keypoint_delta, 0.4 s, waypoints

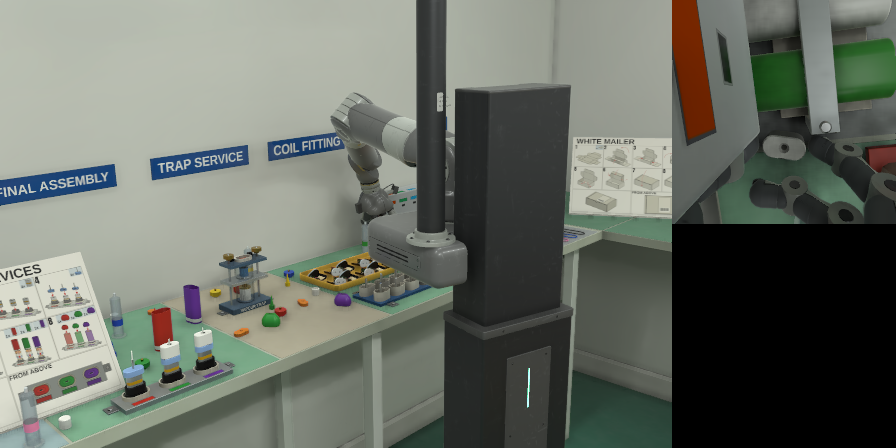R 125 607 2191, 17 97 19, 55 7 -83, 44, tips 0 -35 176, 30 115 165, 0 32 178, -30 -16 151. Base. Camera 1434, -1 24 97, 100 3 0

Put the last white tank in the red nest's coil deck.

R500500500507502491493500510t500506500i500500500m500494501r500500500 B500500500
